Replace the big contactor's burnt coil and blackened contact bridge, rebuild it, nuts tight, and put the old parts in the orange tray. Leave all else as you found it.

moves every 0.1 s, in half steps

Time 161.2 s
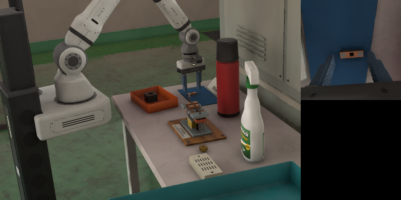C521 R530682750500600500408500461054e475549730

R497530499
R498522501
hold
R500502500
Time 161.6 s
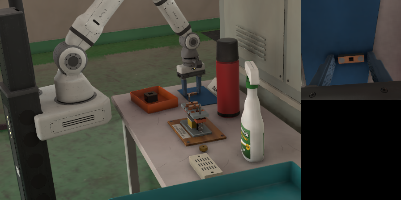C521 R530685750500600500408500461054e478552731

hold
R499500498
R499500498500500500482
hold
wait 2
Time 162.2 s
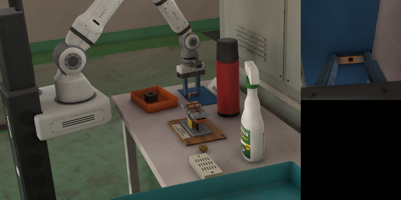C521 R530685750500600500408500461043e478552731

hold
hold
R500500500500500500492
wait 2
R500478500
R500454500500502500500
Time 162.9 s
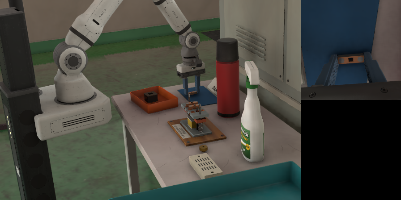C521 R530683750500600500408500461042e477551731

R499422494
R499402487500504500500
R500390475
R499390464500504500500
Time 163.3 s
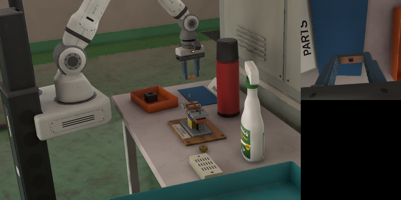C521 R530663746501600500407501463042e467542726

R500396450
R499402441499504503500
R499410428499504503500
R499420419500504500500
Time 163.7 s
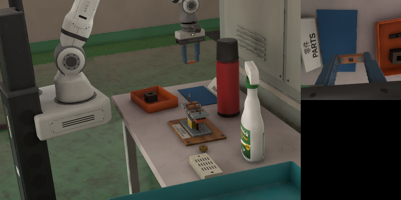C521 R529644733500600500406500465042e455534718

R499432407500504500500
R498442401
R499454394498504501500
R497464390
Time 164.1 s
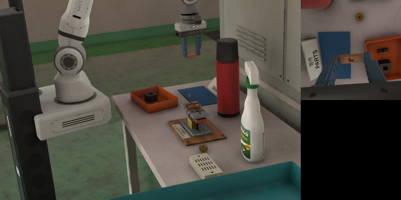C521 R529632713500600500405500468042e448530710

R497476387500504500500
R499484386500504500500
R498496385
R496504386497504499500
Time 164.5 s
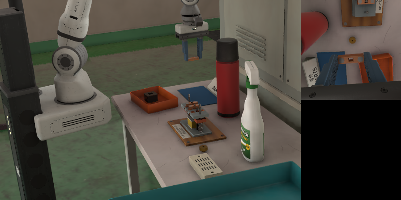C521 R529630689500600501405500470042e446530703

R496516386
R497524387498504501500
R498538392
R499550398500504500500
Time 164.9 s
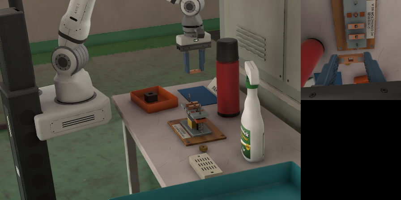C521 R528636667500600500404500472042e450532695

R498568410
R498582426499504498500
R500588454
R500582479498502501500
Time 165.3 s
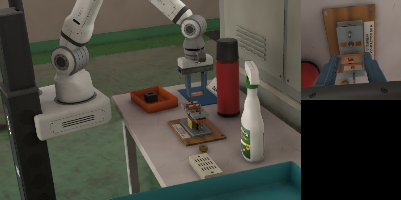C521 R528652653500600500403500474042e459538686

R500560496
R500538500
R500518500
hold
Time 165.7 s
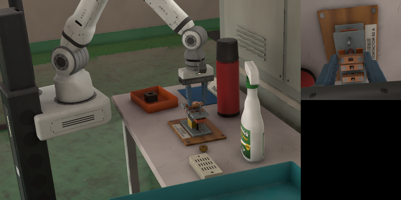C521 R528659653500600500403500474042e463541684

R500500500
hold
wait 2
R500500500
R500504500
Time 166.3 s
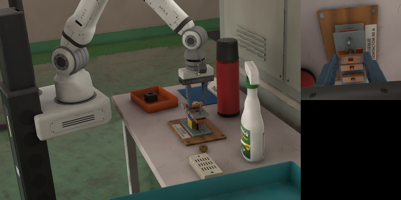C521 R528659653500600500403500474042e463541684

R500506500
R500510500
R500510500
R500512500
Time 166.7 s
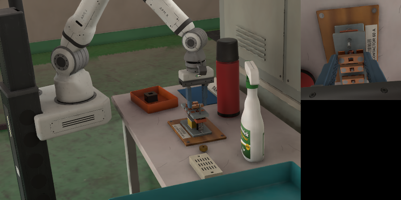C521 R528661653500600500403500474042e464542683

R500512500
R500512500
R500512500
R500512500
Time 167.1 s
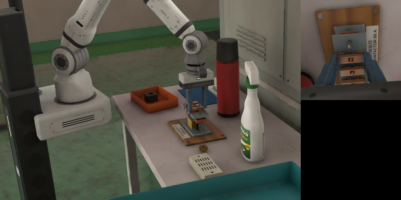C521 R528664653500600500403500474042e466543683

R500510500
hold
hold
R500500500
hold
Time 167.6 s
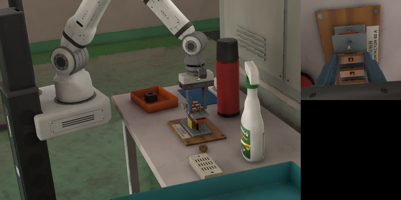C521 R528664653500600500403500475042e466543683

hold
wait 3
R500500500500500500510
R500500500500500500509
hold
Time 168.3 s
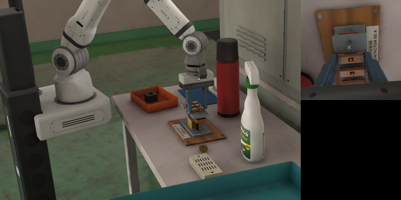C521 R528664653500600500403500475049e466543683

hold
hold
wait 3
R500482500500500500519
R499460498
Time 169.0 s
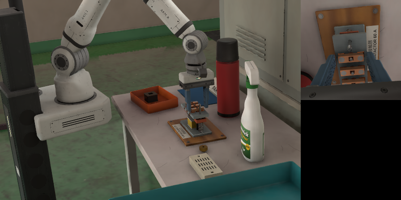C521 R528662653500600500403500474055e465542683

R499438485
R499434464
R499458432
R499488407
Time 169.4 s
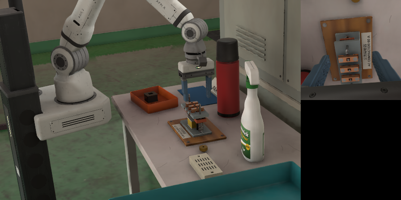C521 R528651644500600500403500474070e460540682

R499512394
R499520391
R499524394
R499526394
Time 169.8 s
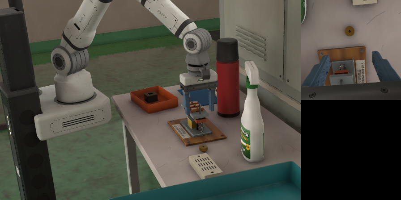C521 R528655622500600500403500474070e464546671

R500530395
R500534395
R499540398
R498544401
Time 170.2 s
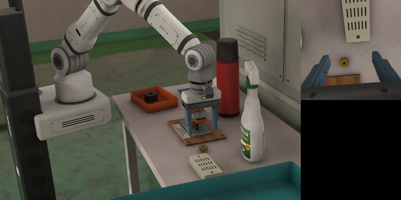C521 R527663601500600500403500474070e468557658

R500552409
R499556419
R499552444
R499540469499500498500
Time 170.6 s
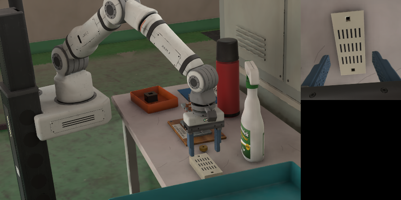C521 R527673586500600500403500474070e471570646

R501522490
R501508497
hold
hold
R500512500
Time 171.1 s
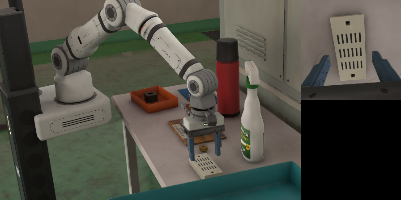C521 R527675585500600500403500474070e471572645

R500526500
R500536500
R502538499
R500532500
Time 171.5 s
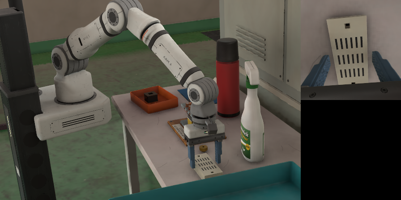C521 R527682585500600500403500474070e473575644

R500526500
R500512500
hold
hold
R500500500500500500478
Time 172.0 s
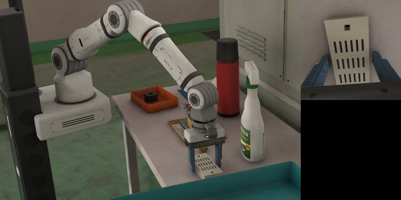C521 R527685585500600500403500474070e473577643

hold
hold
hold
hold
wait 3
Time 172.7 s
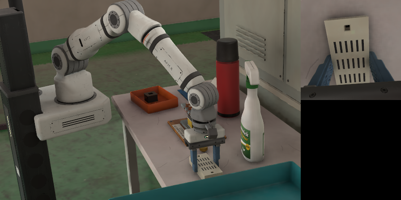C521 R527685585500600500403500474056e473577643

R499476503
R500452509500500500490
R499422528
R498410551
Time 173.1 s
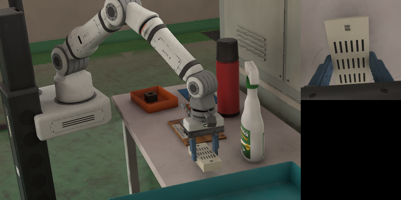C521 R527675589500600500403500474056e472571646

R499408573
R498418588
R498432597
R500440603
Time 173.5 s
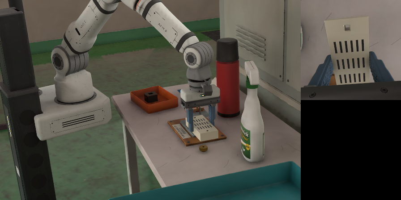C521 R527659607500600499403500474056e467555659

R500446607
R499452610
R498460613
R497466616
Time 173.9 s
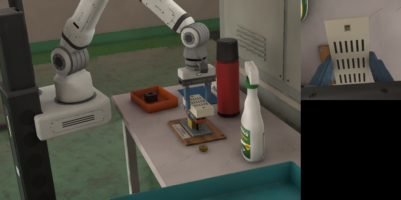C521 R527650629500600500403500474056e462544673

R498474617
R498482617
R498496613
R500510603
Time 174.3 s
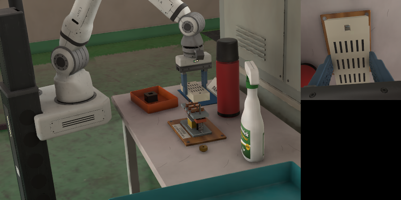C521 R526647653500600500403500474056e457537685

R499526569
R500530534
R499522510
R501508502
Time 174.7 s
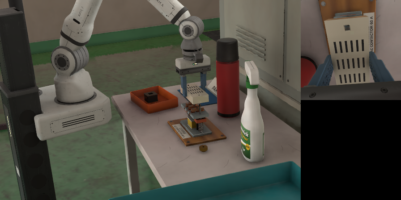C521 R526652660500600500403500474056e458537689

hold
hold
hold
R498500501
R499504498
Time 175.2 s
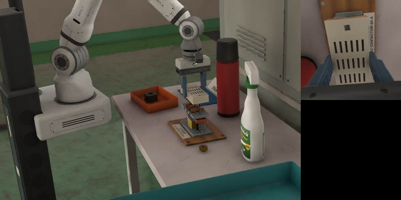C521 R526652660500600500403500474056e458537688

R499508498
R500510500
R498510501
R500510500
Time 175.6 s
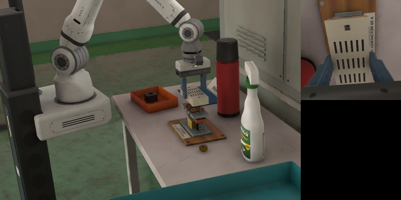C521 R526655660500600500403500474056e459538688

R500512500
R500512500
R500510500
R500510500
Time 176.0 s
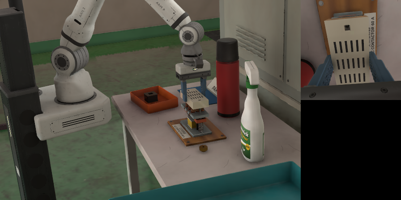C521 R526657660500600500403500474056e461538687

R500510500
R500510500
R500510500
R500512500
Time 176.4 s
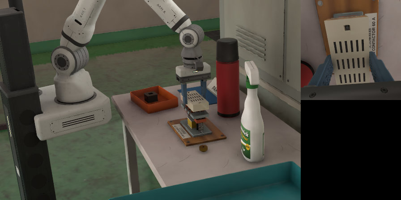C521 R526659660500600500403500474056e462539687

R500512500
R500510500
R500510500
R498510501
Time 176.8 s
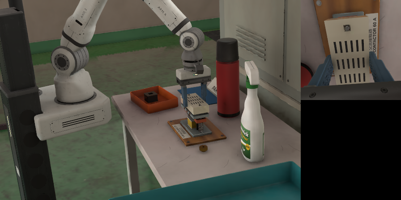C521 R526662660500600500403500474056e463540686

R498512501
R500510500
R500506500
hold
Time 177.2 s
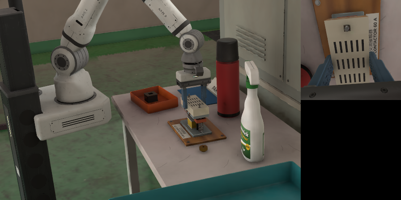C521 R526664660500600500403500474056e464541686

hold
R500500500
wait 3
R500500500500500500510
R500500500500500500509
hold
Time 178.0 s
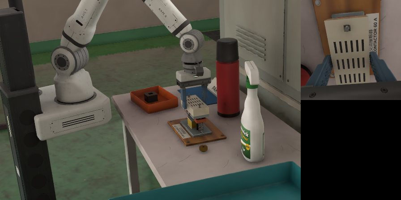C521 R526664660500600500403500474065e464541686

hold
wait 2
R500484500
R499468498
R499444487500504500500
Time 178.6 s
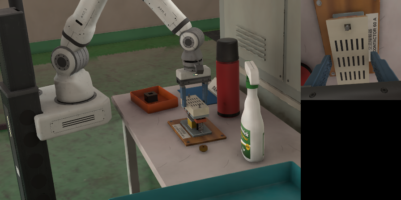C521 R526661660500600500403500474065e462540687

R502432470500506500500
R507454437500512500500
R509488408500516500500
R509522392500518500500
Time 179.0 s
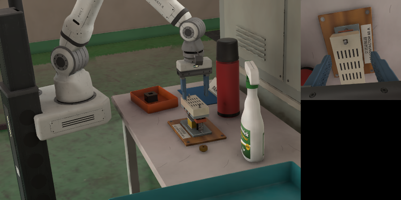C521 R527652648500600500402500482065e460539683

R508536395500518500500
R508548402498518501500
R509560408498518501500
R506576424500516500500
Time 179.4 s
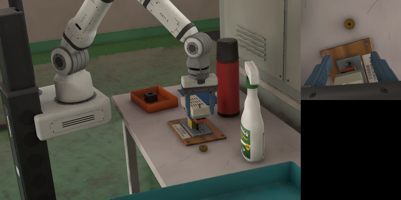C521 R529661628500600500400500494065e467548671

R504582441499516498500
R501572465499512498500
R503552485498508501500
R501526497498504501500
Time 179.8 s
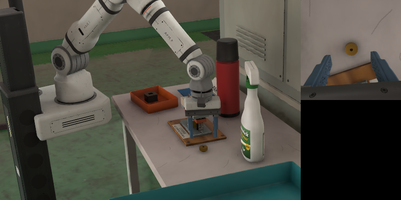C521 R529675619500600500400500503065e472557662

R500510500
hold
hold
R498510501500500500476
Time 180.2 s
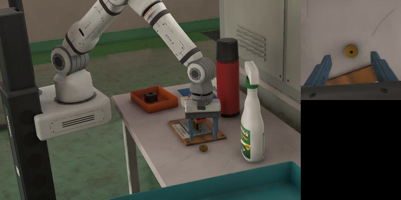C521 R529677619500600500400500504065e473558662

R498524501
R498538501
R499540503
R499534503
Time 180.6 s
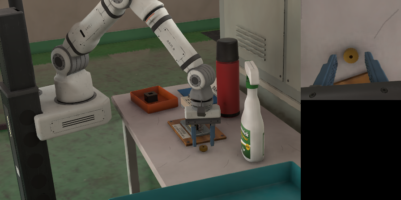C521 R529683619499600500400499504042e475561661

R500524500
R500514500
hold
hold
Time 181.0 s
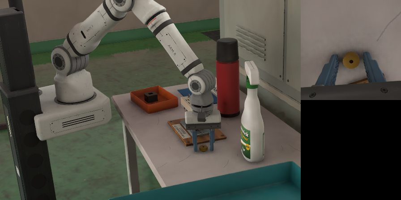C521 R529687620500600500400500504041e476563660

hold
R500500500500500500479
hold
hold
hold
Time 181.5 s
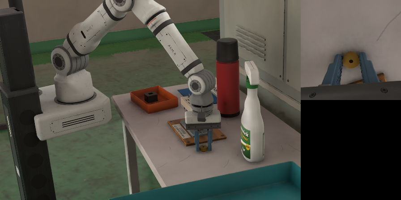C521 R529687620500600500400500504027e476563660

hold
hold
hold
R499498498500500500492
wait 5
R501482502500494500500
R500458504500484500500
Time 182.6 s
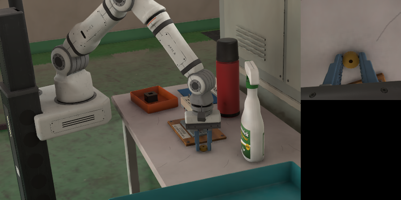C521 R529686619499600500400499503026e476562660

R500428512500466500500
R498408522502452499500
R500398537502446499500
R501400552500444500500
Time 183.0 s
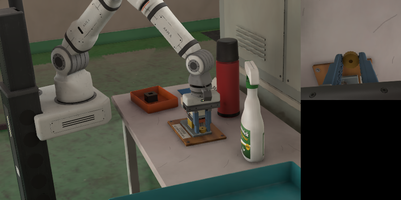C521 R529669624500600500404500473026e470552667

R503410567500442500500
R503422576501442502500
R501444584501444502500
R502466583502450499500
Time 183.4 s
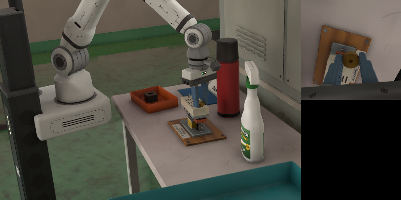C521 R529653639500600499422500438026e463542678

R501498559502464499500
R499518528501480502500
R499520507501492502500
hold
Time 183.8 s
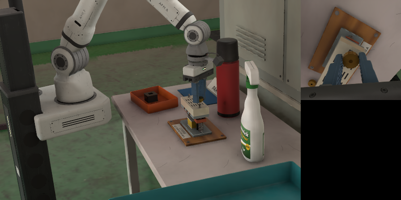C521 R530654647499600500434500424026e463541682

R500500500
hold
hold
hold
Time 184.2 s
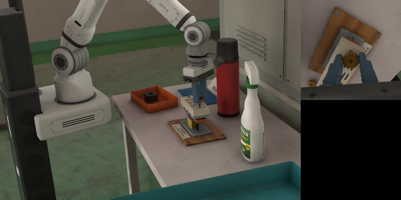C521 R530654647500600500434500425026e463541682

hold
R499502498
R499506498
R500510500
R500512500
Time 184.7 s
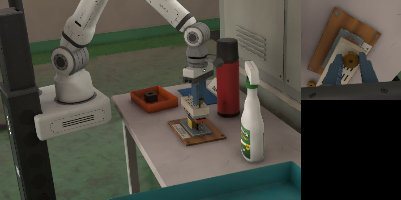C521 R530655646500600500434500425026e463542681

R500512500
R500512500
R500510500
R500508500
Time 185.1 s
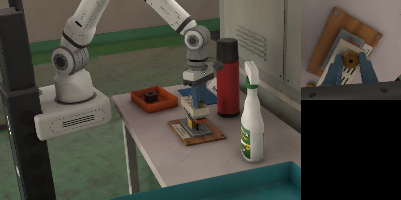C521 R530658647500600500434500425026e464542681

hold
hold
R500506500500546500500
R500506500500592500500
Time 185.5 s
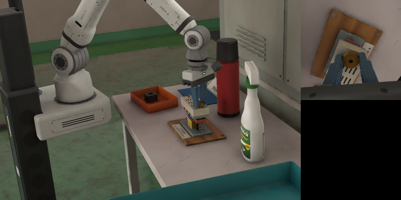C521 R530658647500600500421500439026e464542681

R500506500500618500500
R499506498499620498500
R499506498497620499500
R499506498498620501500
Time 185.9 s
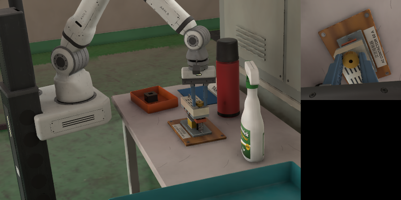C521 R530658647500600500401500516026e464542681

R499506498500622500500
R497506499498622501500
R497506499498620501500
R497506499498620501500
